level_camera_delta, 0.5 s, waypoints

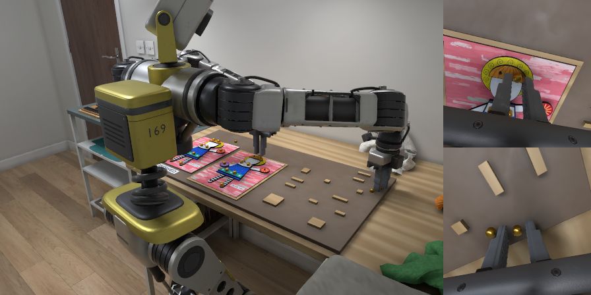R 476 531 891, 0 100 0, 83 0 55, 25. L 123 497 1100, 0 100 0, 75 0 -66, 16. Base. Camera 555, -1 40 92, 100 3 0

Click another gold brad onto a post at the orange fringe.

R500502500500500500501 L500506500500500500484 B500500500
